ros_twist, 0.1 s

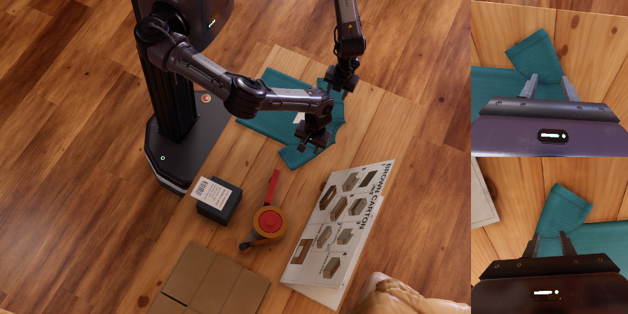R 537 -69 39, 0 0 -100, -100 -6 0, 40. L 521 180 33, 0 0 -100, 100 5 0, 47. Base. Camera 713 -864 1624, -21 36 -91, 86 51 0

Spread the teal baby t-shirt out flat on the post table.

right_twist: {linear: {x: -0.002, y: 0.007, z: -0.037}, angular: {x: 0.00, y: 0.00, z: 0.00}}
right_gripper: {position: 0.040}
left_twist: {linear: {x: 0.000, y: 0.002, z: -0.022}, angular: {x: 0.00, y: 0.00, z: 0.00}}
left_gripper: {position: 0.040}
cmd_vel: {linear: {x: 0.000, y: 0.000}, angular: {z: 0.00}}
